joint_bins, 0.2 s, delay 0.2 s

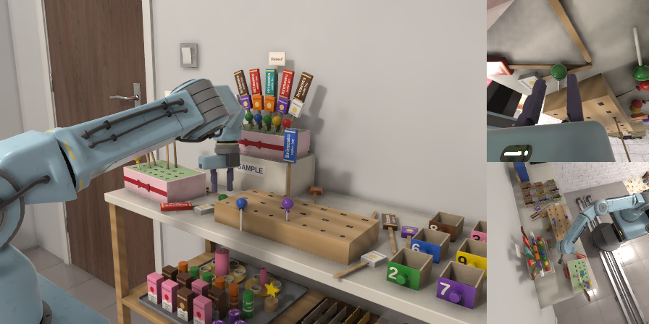R joints 5 77 59 49 152 -102 2, 719 146 49, -9 -10 -99, 91 -40 -5, 33. Torso joints 505. Base. Camera -96 -557 391, 76 60 -25, 62 -78 1

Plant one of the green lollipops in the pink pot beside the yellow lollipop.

129 129 127 129 126 131 128 118 128 128 128 128
